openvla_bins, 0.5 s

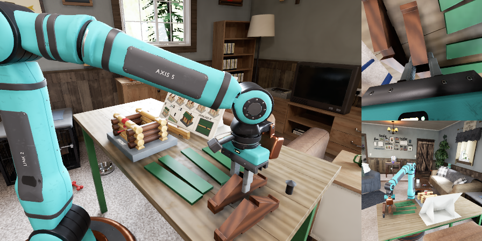R 159 168 521, 2 93 36, -53 -30 80, 28. Camera 405, -2 -93 -37

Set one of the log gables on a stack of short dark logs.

78 71 162 129 124 127 51
